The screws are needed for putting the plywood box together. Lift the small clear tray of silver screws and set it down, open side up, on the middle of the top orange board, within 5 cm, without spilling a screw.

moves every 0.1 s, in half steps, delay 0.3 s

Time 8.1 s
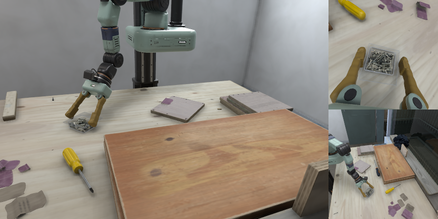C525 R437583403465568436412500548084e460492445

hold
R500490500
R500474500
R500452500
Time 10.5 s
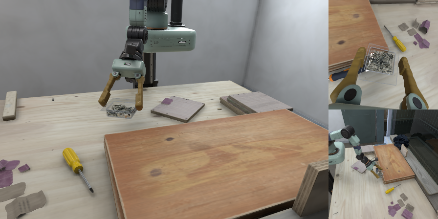C525 R476561383489568428401500514084e483472441

R612498470498470498500
R612498470498472500500
R610500470500472500500
R612502470500474498500
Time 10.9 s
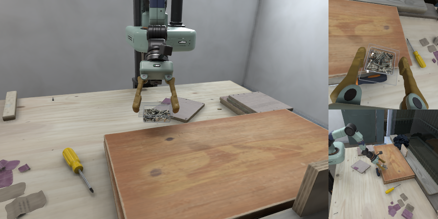C525 R500560376505568427400500493084e494473440

R610506470500476498500
R608510472500476500500
R600514472500478500500
R580516476500484498500
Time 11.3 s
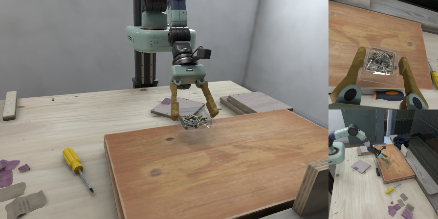C525 R524560369518568429403500475084e504478440

R556516480498490498500
R536516486498494500500
R524516492500496500500
R516516496
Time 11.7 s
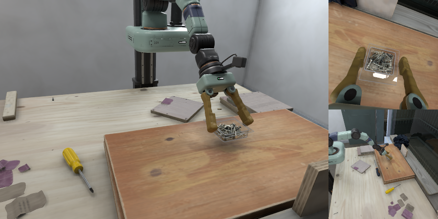C525 R543563363528569433407500462084e512489439

R510516496
R506516498
R504514498
R500512500
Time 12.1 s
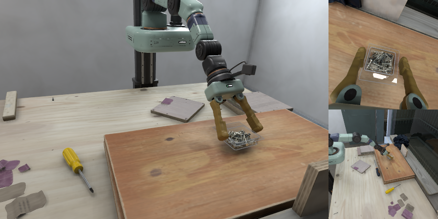C525 R548567361529569433408500460084e513498440

R500510500
hold
R500504500500498500500
hold
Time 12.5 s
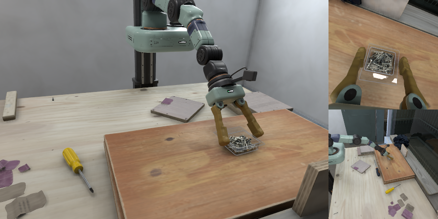C525 R549570361529569433408500460084e514503440

hold
R500504500500500500500
hold
hold
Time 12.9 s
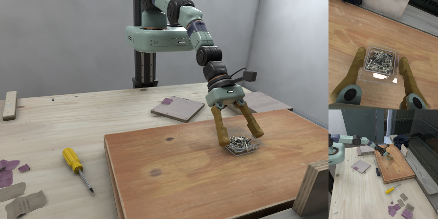C525 R549570361530568433409500459084e513504441

R500504500502500500516
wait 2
R500504500500500500500
R500502500
hold
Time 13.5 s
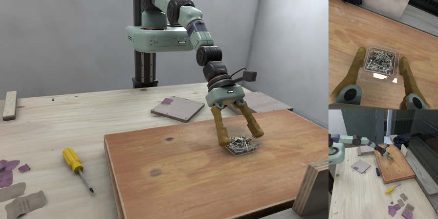C525 R549570361530568433409500459084e513504440

hold
R498492504
R496484510
R490470520
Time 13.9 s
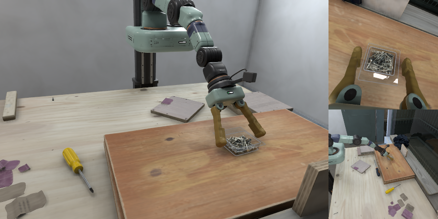C525 R549571361530568433409500459100e513504440

R486458530
R480446544
R474438556
R474440560
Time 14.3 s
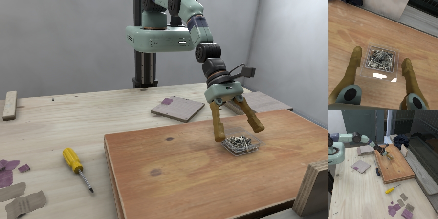C525 R548567363530568433409500459100e514496440

R476450556
R482464540
R488478524
hold
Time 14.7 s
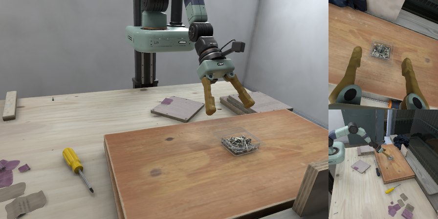C525 R543555374530568433409500459100e512475444

R498498502
R500500500
hold
hold
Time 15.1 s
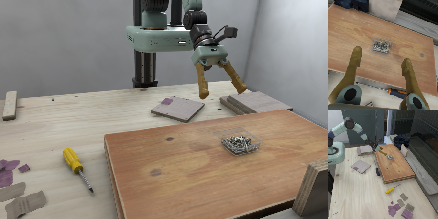C525 R540549380530568433409500459100e511468447

hold
hold
hold
hold
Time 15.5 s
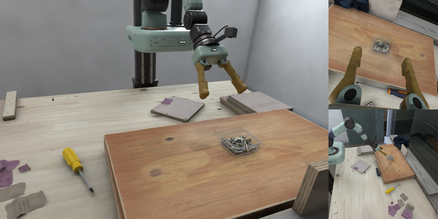C525 R540549380530568433409500459100e511468447

hold
hold
hold
hold
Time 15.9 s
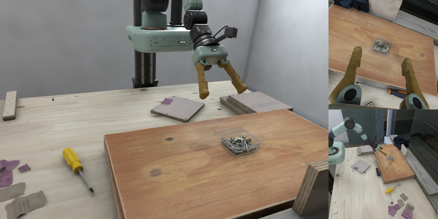C525 R540549380530568433409500459100e511468447

done
